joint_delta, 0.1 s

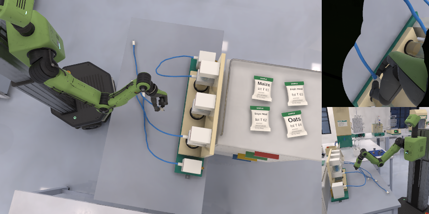R joints 35 25 100 -110 -73, 546 -417 144, 0 -84 -55, 62 43 -66, 2, tips 17 35 106, 18 60 108, 6 45 63, -10 43 56. Torso joints 600. Base. Camera 488 -712 1533, 4 22 -97, 97 -23 -1

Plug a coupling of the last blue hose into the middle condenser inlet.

R549481434499397498t502519488i505480486m500500500r500499499 B500500500
